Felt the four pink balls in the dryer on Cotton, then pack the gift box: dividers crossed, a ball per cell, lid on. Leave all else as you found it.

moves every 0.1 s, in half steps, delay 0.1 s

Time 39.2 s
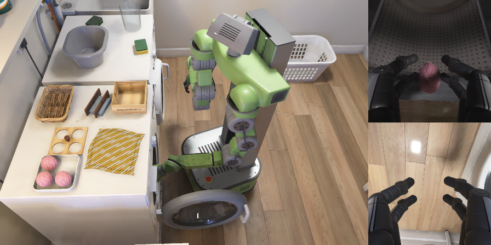C552 R517867610499600503402500481051t518467646i518533647m482533647r482467646e527814533 L443882442430571497496500600040t518528647i518472647m482472646r482527646e564819445

L397544531m500509498
L395542530499500497500r500491498
L409544526
L430548522
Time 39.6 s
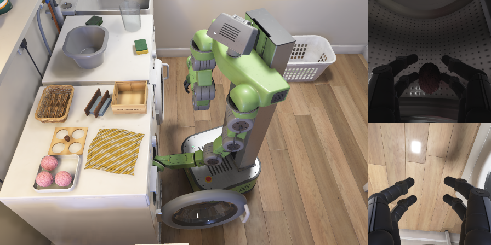C552 R517867610499600503402500481051t518467646i518533647m482533647r482467646e527814533 L422893448430572497497500600040t518528647i518472647m482472646r482528646e539817446

L457550515
L475542507m500509499
L491528504r500491499
hold
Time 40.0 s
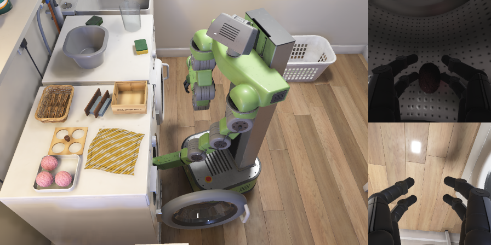C552 R517867610499600503402500481051t518467646i518533647m482533647r482467646e527814533 L414904450431572497497500600040t518528647i518472647m482472647r482528646e517809448

hold
L500498500r500491498
Lm500509498
hold
